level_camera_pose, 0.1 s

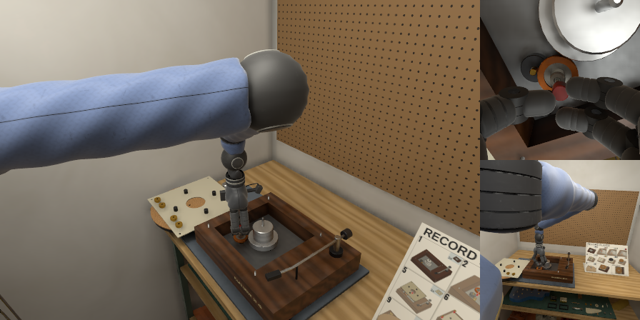R -41 698 842, -1 100 0, 18 0 -98, 4, tips 0 -16 158, 15 14 161, -15 7 158. Base. Camera 796, -2 47 88, 100 5 0
R490675461499600500518500402004t500500500i500500500m500500500 B500500500

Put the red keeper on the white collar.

R490677461499600500518501402000t500504498i500494497
